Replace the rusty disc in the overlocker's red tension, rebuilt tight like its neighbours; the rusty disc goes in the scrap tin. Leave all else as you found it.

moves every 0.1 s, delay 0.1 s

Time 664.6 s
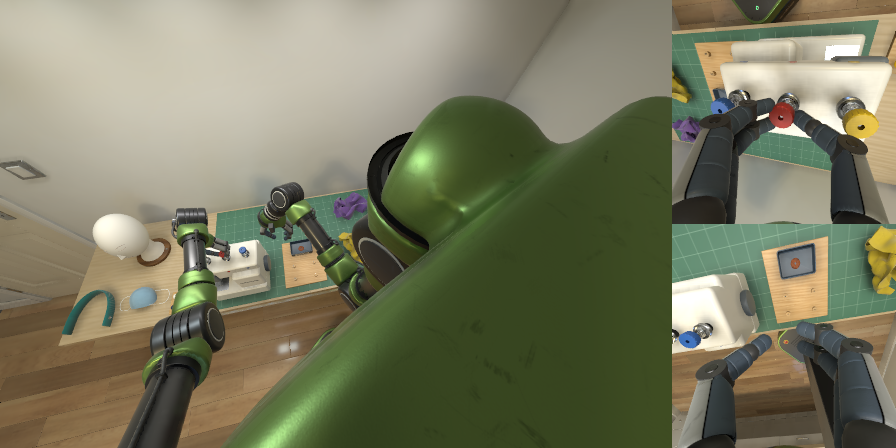C558 R445684351500600500599500512027t500478645i512522647m488522646e516654290 L388697339524597500403524499017t500517644i512482646m488485646e426624260

L501498499500536500500
L501498499500526500500
hold
hold
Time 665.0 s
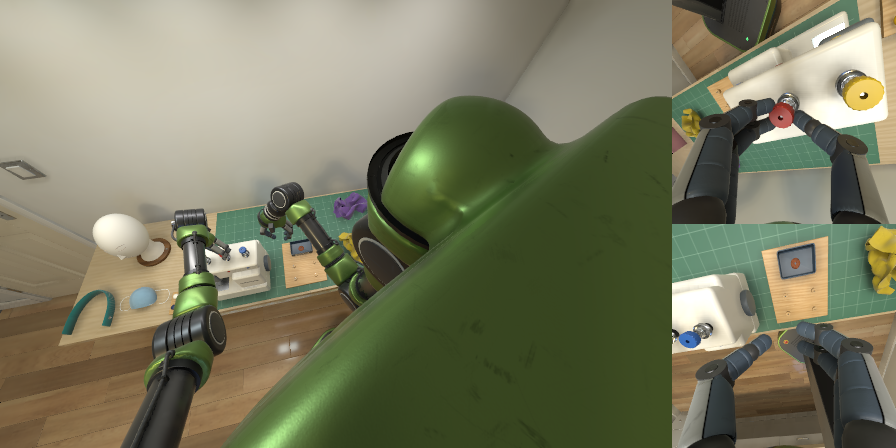C558 R445684351500600500599500512027t500478645i512522647m488522646e516654290 L388697339522597491410524535017t500517644i512482646m488485646e426625259

Lt500482492i500515494m500515493
Lt500485495i500513496m500513495
Lt500483494i500515495m500515494
L500498498500501499500t500483493
L500498497500503499500t500486494i500512495m500512495
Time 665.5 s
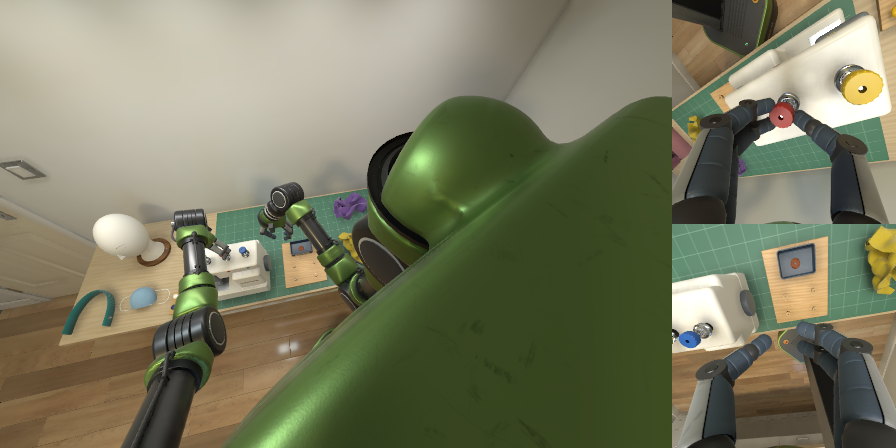C558 R445684351500600500599500512027t500478645i512522647m488522646e516654290 L388697340522597491410524536017t500518645i512482646m488485646e426625259

L500498497500509499500
L500498498500516500500
L500498498500522500500t500483493i500513494m500514494
L500498498500525500500t500481492i500515494m500515493
